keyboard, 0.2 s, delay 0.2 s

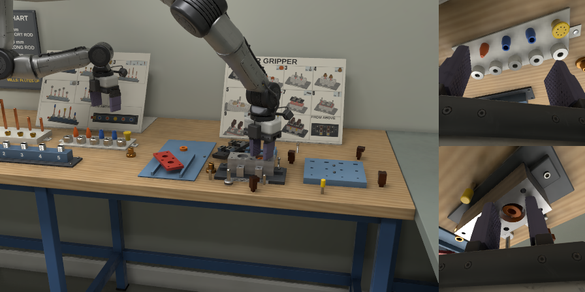R 120 503 1269, 0 100 0, 75 0 -66, 34. L -390 448 1579, 0 100 0, 76 0 -65, 94. Base. Camera 573, 0 36 93, 100 0 0

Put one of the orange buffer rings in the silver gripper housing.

R> a33 r13 s9 x6
